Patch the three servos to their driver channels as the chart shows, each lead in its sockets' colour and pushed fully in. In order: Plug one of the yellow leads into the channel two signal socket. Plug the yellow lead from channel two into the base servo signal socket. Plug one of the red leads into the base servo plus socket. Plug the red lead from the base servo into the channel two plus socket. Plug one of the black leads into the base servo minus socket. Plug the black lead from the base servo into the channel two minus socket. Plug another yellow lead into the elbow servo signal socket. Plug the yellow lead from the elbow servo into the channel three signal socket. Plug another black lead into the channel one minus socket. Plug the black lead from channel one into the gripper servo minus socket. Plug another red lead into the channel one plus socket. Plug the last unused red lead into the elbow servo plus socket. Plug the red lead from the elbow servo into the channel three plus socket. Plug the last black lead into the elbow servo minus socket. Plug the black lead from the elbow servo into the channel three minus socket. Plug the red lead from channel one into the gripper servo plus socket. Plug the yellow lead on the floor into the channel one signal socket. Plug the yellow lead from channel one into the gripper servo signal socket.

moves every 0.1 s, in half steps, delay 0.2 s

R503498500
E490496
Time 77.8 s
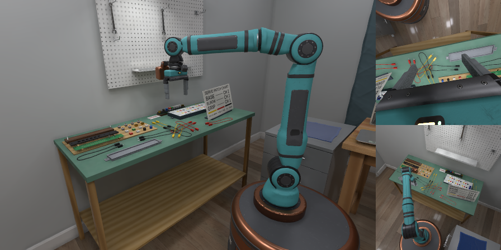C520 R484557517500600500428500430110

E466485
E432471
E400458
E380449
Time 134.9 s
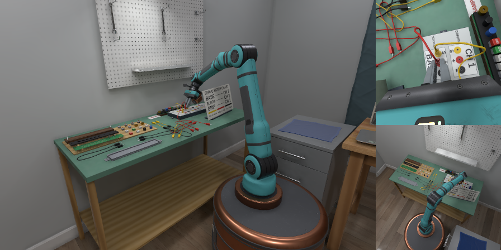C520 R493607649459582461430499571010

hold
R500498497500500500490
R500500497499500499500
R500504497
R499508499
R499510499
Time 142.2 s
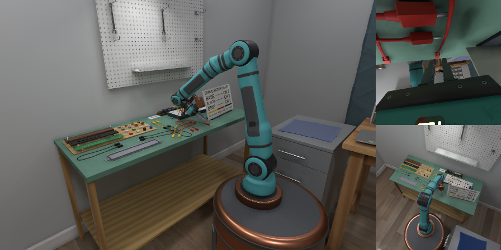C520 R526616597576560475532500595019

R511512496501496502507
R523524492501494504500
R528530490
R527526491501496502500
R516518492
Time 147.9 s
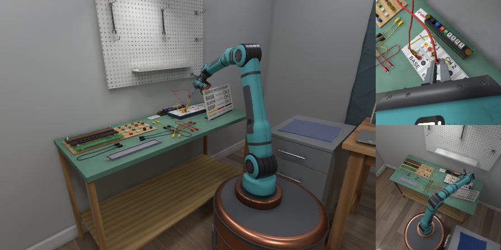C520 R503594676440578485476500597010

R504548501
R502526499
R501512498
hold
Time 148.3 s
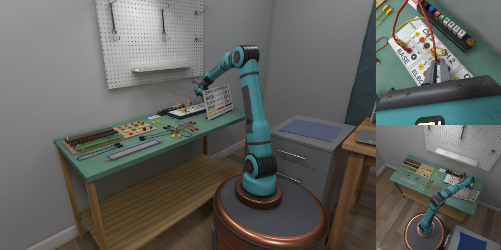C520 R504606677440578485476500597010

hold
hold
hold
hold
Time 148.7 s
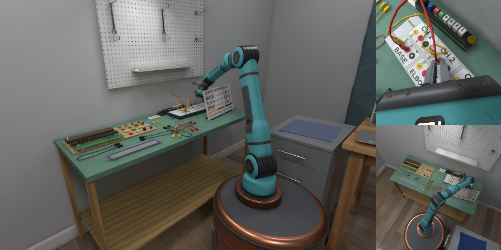C520 R504607677440579485476500597010

hold
R499496496
hold
hold
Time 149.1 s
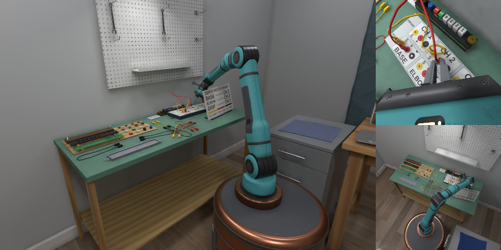C520 R504607677440579485476500597010

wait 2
R499498498500500500490
R492498498500500498500
R488500499
R486502498503500497500
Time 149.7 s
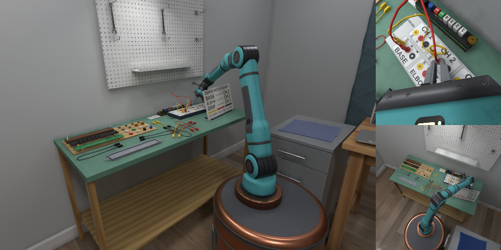C520 R504607677440579485476500597010

R490504498
R494508499
R499510498
R499512498
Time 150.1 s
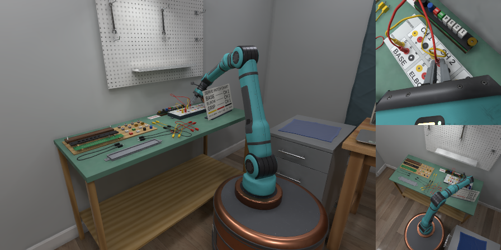C520 R502608677441580486476500597010

R499512498
R499514498
R499516498
R499516498
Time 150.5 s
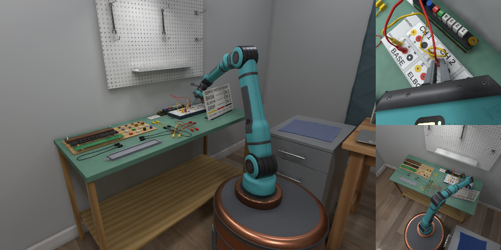C520 R502609677441580486476499597010

R499518498
R499522498
R497524497
R497522495
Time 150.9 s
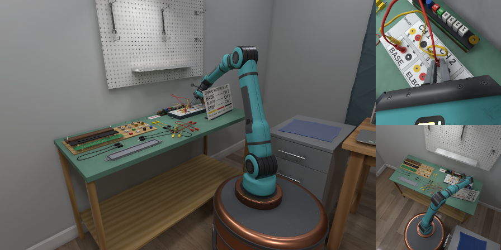C520 R502611677441579486476499597010

R499498498500500498500
hold
hold
hold
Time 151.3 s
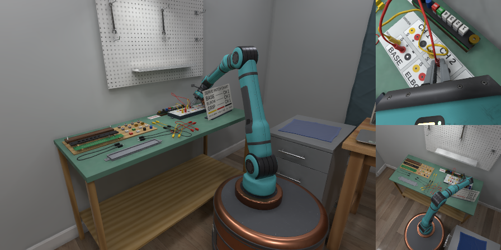C520 R502612677440579486476500597010

hold
hold
R500496498
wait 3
R500496498500500500510
R500496498500500500509
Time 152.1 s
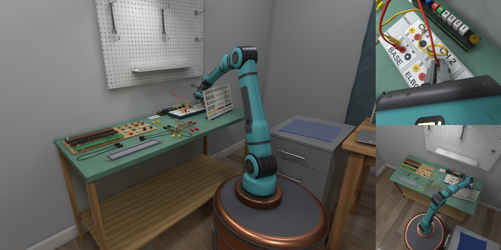C520 R502612677441579486476500597010

hold
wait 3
R504478493504500499500
R506458483506500500500
R507432467512498503500
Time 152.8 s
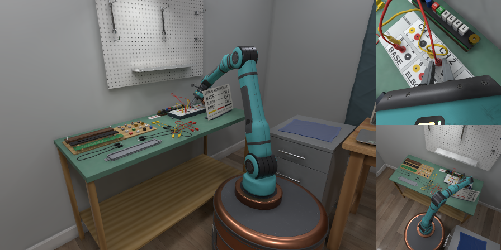C520 R502611678441579486476500597019

R505416450517492506500
R498412437525484508500
R495414428530474510500
R489424426534470512500
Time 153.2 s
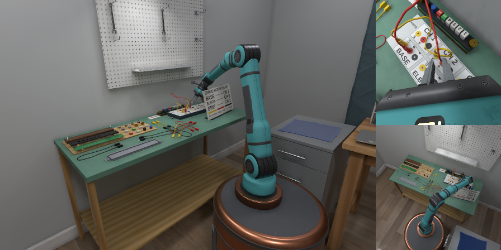C520 R503602673440579490474493596019

R486432423536466512500
R481438422536466512500
R476442420536464512500
R474448418537464512500
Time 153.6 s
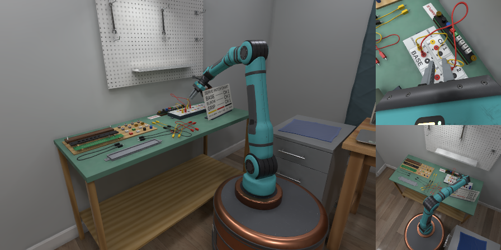C520 R501590661436577494460474588019

R475452419535464511500
R474454419536464511500
R470458419536462512500
R469464418535462511500
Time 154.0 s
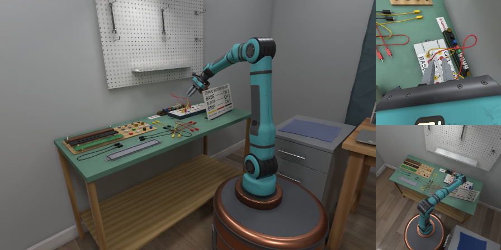C520 R497582649432574496446455571019

R468466418536462512500
R468470418535464511500
R466470419534464511500
R465474417534464511500
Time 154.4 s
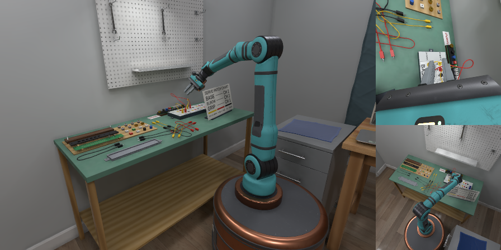C520 R492576636429570496437439548019

R464478419534462510500
R463480418535462512500
R464482420533462513500
R462484419532462512500
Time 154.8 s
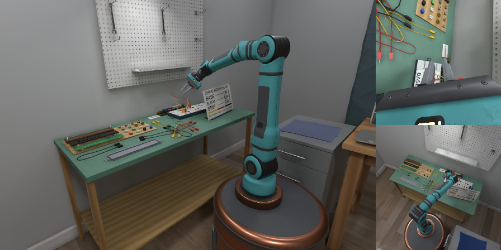C520 R487572623426567494434429522019

R462488421533462513500
R460492421533462512500
R461492423534462513500
R459496421534462513500
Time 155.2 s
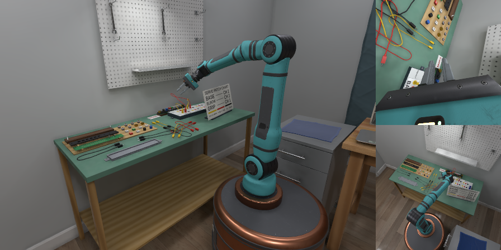C520 R480571610423564490437423494019

R458498423534462513500
R457500423534462513500
R459502424532462512500
R458506423532462514500
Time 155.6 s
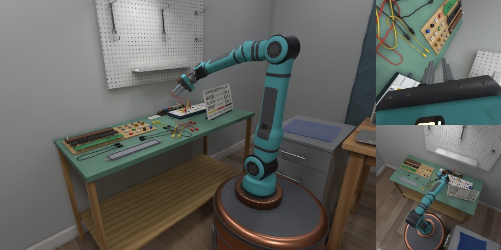C520 R473570598422560486446423467019

R457510424532462514500
R456512426531462515500
R454514426532462515500
R453518428531462515500
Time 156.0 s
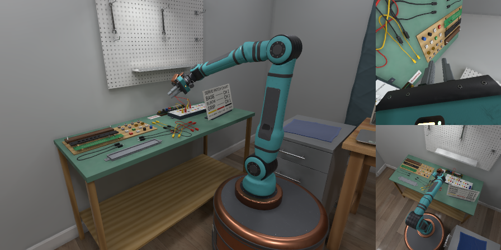C520 R466572586421558480461428443019

R454522429533462515500
R454524431532462515500
R454528431532460515500
R452532431531460517500
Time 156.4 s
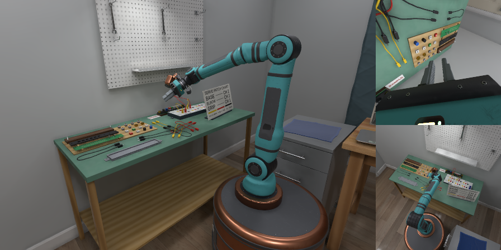C520 R458575575421556474480437425019

R453536435531462517500
R452540436532462517500
R451544437530462517500
R451550440531462517500
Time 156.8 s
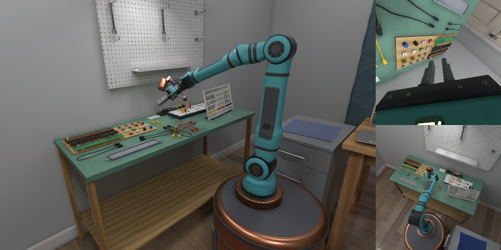C520 R451580564423555467503451413019

R450556444530464517500
R452560447532464517500
R452566450533464518500
R454574456532464517500
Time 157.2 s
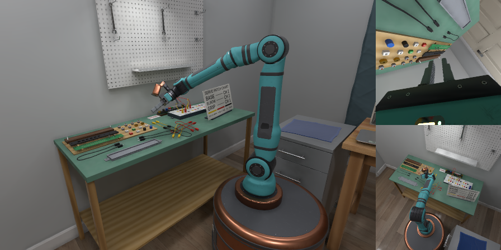C520 R442589555425554461525469409019

R455582459532464517500
R461584469530466516500
R467582476528472515500
R476576485520480508500
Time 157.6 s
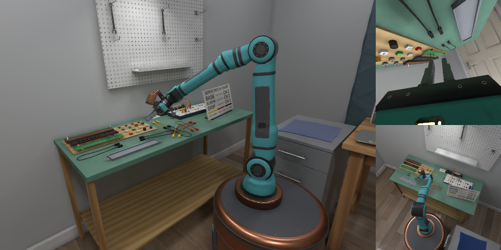C520 R435601548429555456546489412019

R486564492512486502500
R492544498
R497526498501496498500
hold
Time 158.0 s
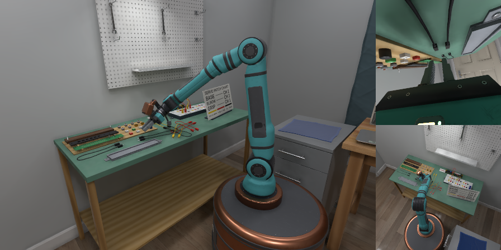C520 R430613545431556454556500417019

hold
hold
hold
hold
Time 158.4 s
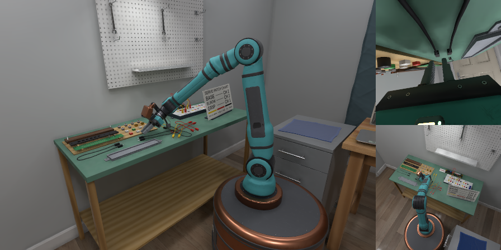C520 R430616545432557453557500418019

hold
R505498503
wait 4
R496508495500504500500
R491520492500508500500
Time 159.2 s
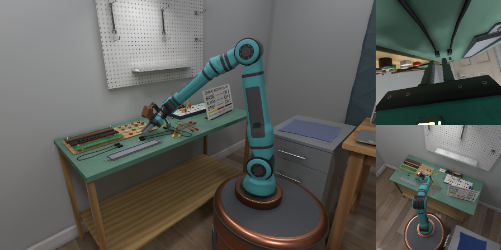C520 R430616546432557453557500418019

R489528491
R491526492
R496518495
hold
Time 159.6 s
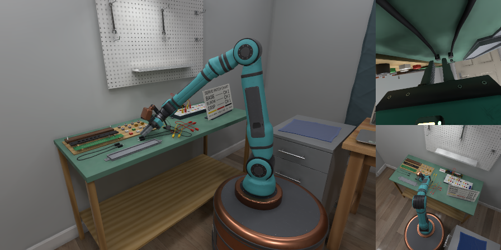C520 R429620544431557456554500416019

hold
hold
hold
R500496500500500500481
hold
